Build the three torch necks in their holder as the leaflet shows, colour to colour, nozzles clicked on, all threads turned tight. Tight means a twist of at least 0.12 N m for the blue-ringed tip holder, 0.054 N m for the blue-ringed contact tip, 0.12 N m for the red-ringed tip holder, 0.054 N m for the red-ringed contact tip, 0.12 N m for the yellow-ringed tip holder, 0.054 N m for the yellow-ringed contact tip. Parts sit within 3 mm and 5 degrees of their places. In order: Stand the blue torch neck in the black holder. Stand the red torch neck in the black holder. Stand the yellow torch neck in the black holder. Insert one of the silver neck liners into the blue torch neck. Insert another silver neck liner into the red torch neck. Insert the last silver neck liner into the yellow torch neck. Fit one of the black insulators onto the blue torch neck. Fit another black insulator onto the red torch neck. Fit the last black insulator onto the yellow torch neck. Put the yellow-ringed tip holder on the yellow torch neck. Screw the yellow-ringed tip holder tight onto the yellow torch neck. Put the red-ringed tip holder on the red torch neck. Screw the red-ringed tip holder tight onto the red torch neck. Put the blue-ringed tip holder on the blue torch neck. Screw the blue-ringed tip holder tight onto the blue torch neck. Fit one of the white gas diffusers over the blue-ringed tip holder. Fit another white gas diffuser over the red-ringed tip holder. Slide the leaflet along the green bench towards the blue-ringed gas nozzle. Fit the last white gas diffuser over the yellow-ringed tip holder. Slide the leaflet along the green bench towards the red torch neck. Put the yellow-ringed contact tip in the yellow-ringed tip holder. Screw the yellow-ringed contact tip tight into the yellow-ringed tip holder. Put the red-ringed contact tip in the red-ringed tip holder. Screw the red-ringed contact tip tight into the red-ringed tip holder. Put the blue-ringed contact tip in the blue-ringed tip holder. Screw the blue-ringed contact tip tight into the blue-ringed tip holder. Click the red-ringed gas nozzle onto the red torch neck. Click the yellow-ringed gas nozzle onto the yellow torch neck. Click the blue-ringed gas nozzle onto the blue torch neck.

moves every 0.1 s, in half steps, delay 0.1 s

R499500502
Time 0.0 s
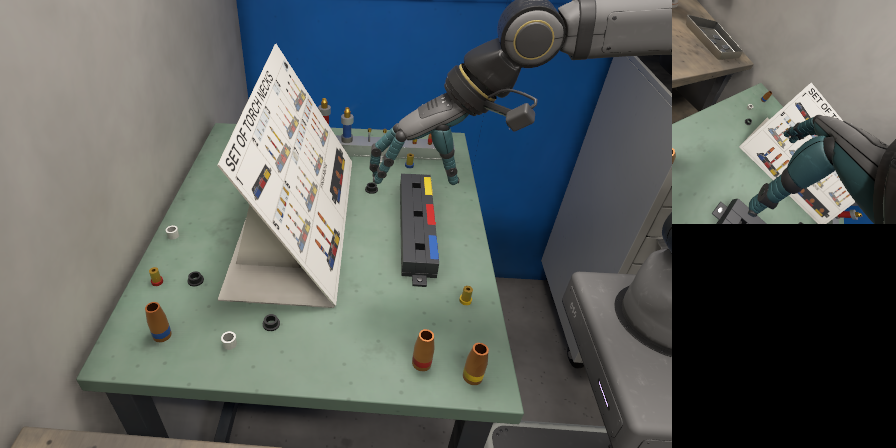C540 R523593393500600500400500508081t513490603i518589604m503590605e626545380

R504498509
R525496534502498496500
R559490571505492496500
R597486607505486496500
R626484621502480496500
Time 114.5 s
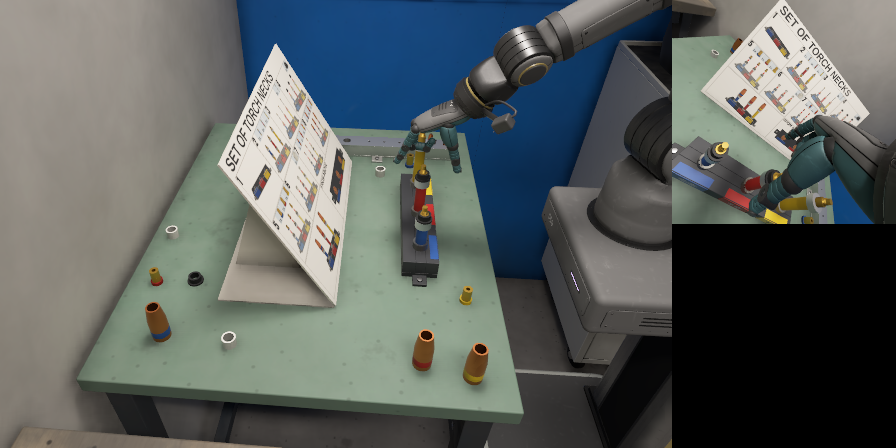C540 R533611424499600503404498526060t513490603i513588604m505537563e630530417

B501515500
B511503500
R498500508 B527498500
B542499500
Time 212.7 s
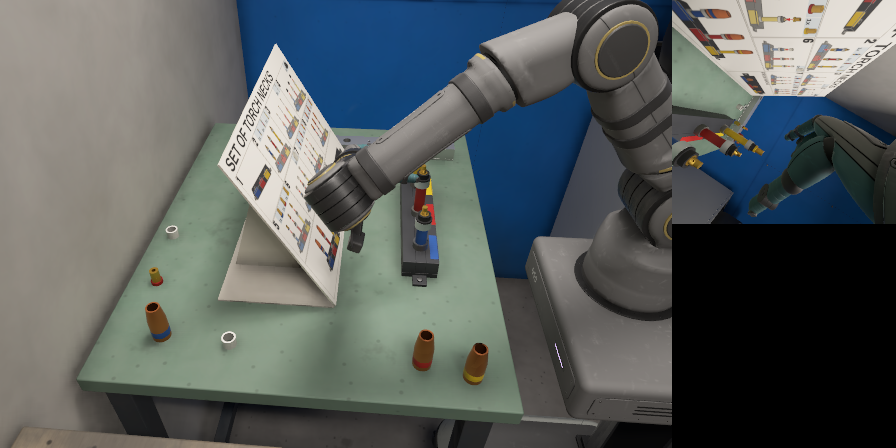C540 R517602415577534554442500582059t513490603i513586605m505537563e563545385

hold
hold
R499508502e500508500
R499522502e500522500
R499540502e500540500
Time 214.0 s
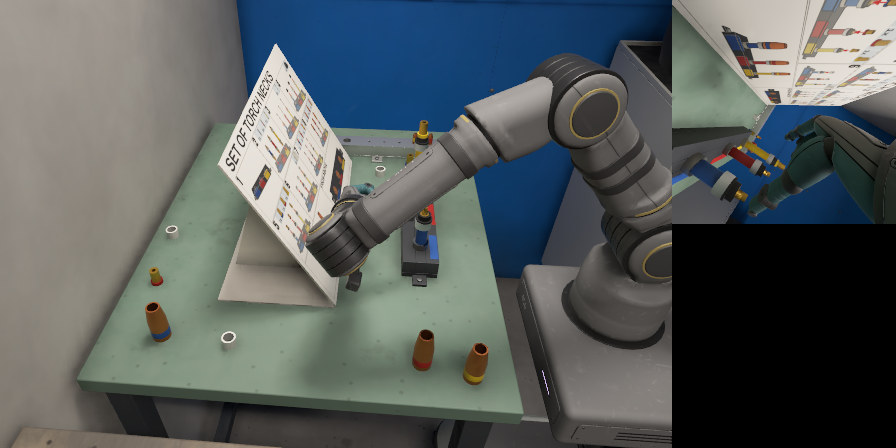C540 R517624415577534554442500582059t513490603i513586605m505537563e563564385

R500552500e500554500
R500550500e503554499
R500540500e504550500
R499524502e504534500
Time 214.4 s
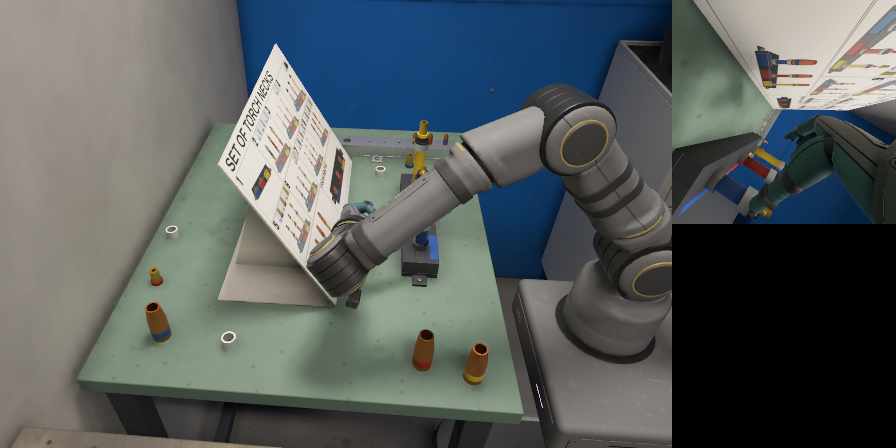C540 R517631415577534554442500582059t513490603i513586605m505537563e563573385

hold
hold
hold
R502480501t500501500i499498500
R500452500t500507501i499493500
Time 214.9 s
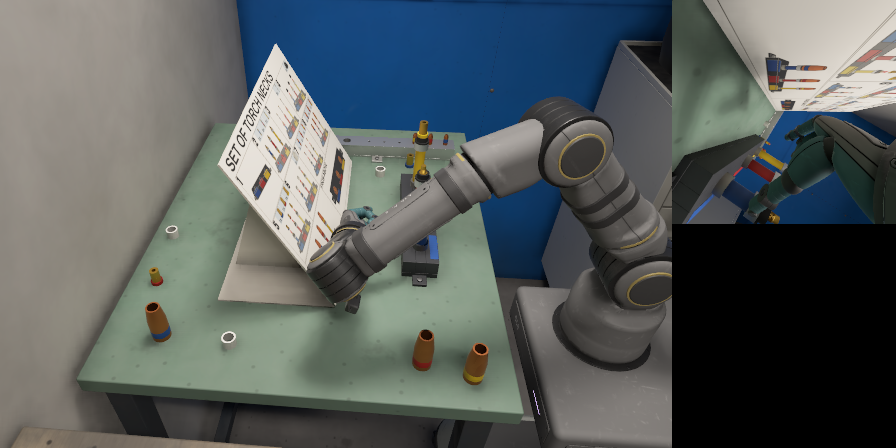C540 R517632415577534554442500582058t513490603i513585605m505537563e564575385

R498414495t500512501i500489500
R492390485499500502500t500515501
R481380455492496511500t500513500i500491499
R464384424484494521500t500512500i500489500
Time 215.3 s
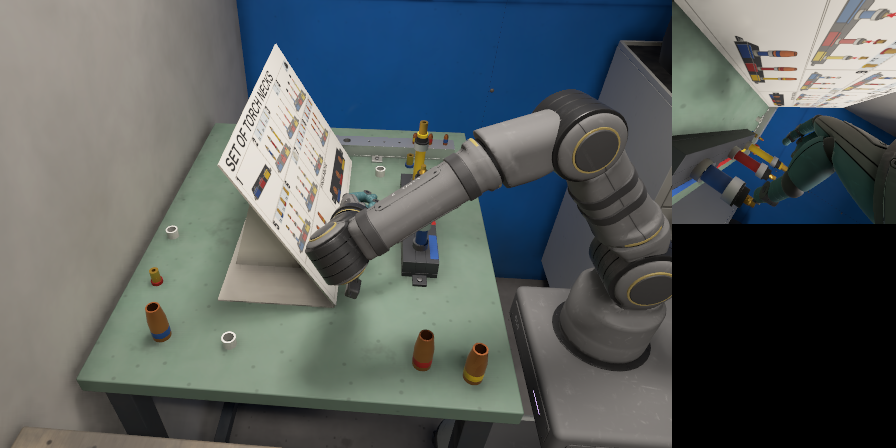C540 R516619414576535554442500581040t513503605i513574605m505537563e568571384

R449404393475490534500t500512500i500488500
R436428379465490543500t500511500i500490500
R427452374459490550500t500509500i500495500
R422470380453492557500t500501499i500495499
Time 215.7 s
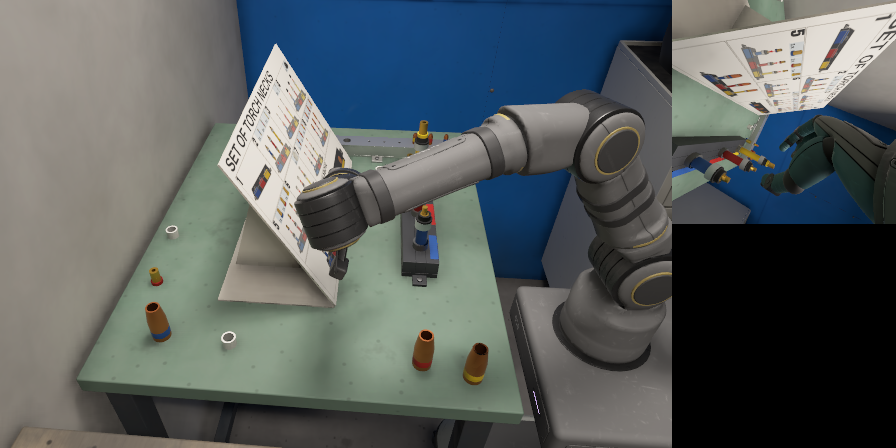C540 R506603394562561550437500578018t513518605i513560605m505537562e568572379

R415486388450496562500t501515496i502481495m500500498
R410496398447500564500t500500499i500499500m500499500
R402508412445506568500t501513497i502490497m500500499
R397518426444510570500t499495502i499509502m500500501
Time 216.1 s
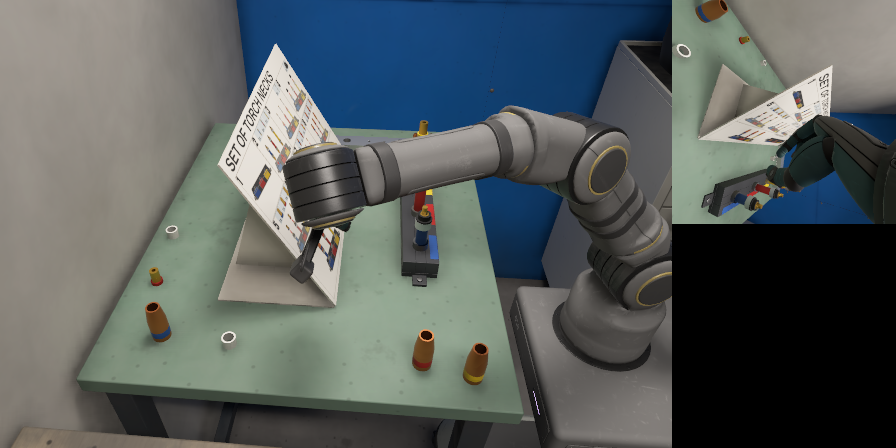C540 R490602376534590528437500577007t513524603i514552604m505536562e563577375

R394528444445516572500
R393534462445522575500
R391542482449528577500e505490532
R391548500453534579500t500499500e505490532
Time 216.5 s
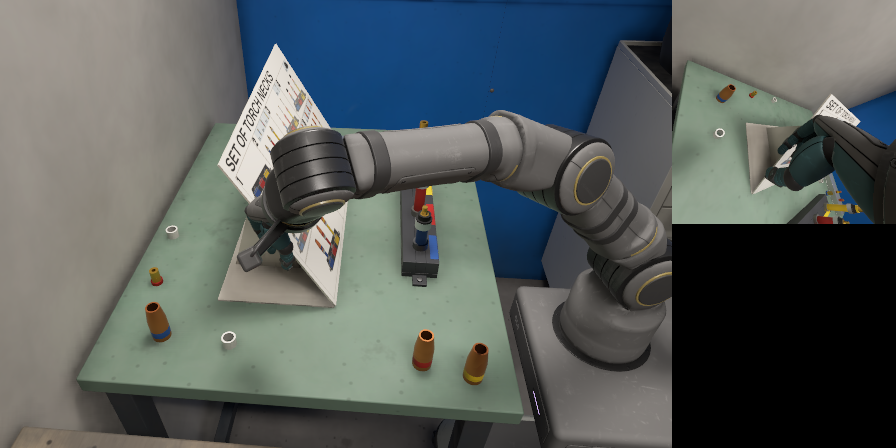C540 R472608367496600498446499584014t512520605i513558605m505537562e561578377

R391554520457538579500
R392558535462540577500
R395562555468542576500
R397566567476544573500
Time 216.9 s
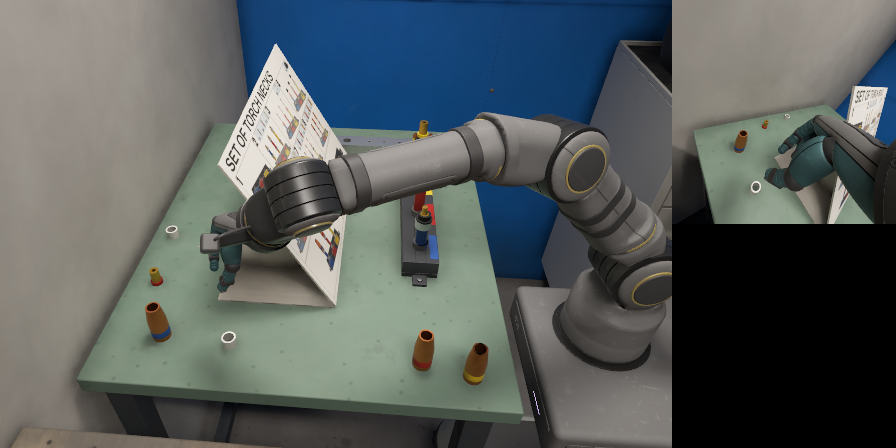C540 R455615370457589484464499593015t512520604i513558605m505537562e560578380

R400570582481546569500
R406572590487544566500
R413570594492540557500
R424568593497536548500
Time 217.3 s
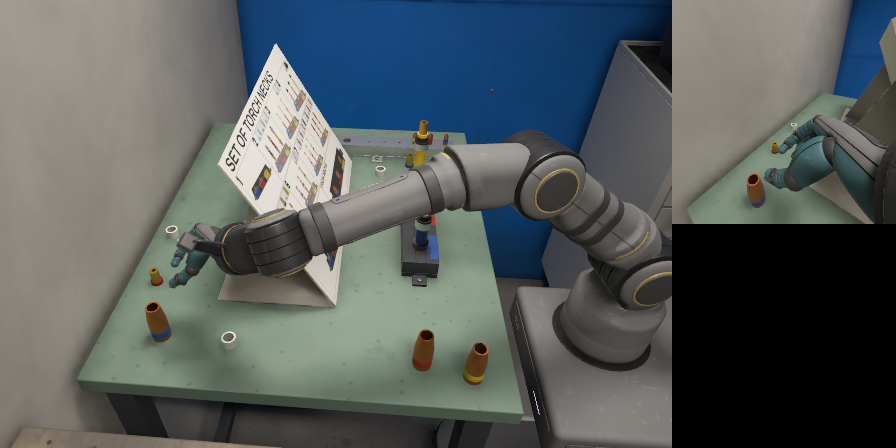C540 R435626385421561493492500600015t512520604i513558605m505537562e552588378

R436562588500530538500
R447558580502524530500
R459554567502516522500
R471550553501510514500
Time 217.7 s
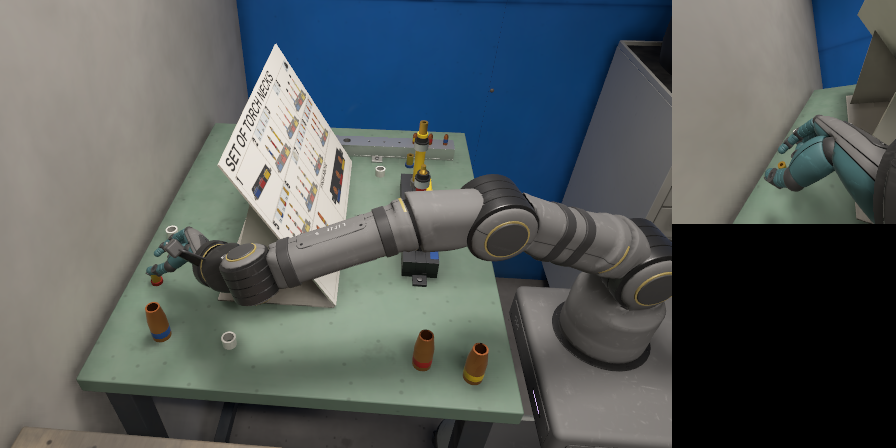C540 R425635398411545506506500600015t512520604i513558605m505537562e543604378

R483542536
R491532520
R495520509
R498510504
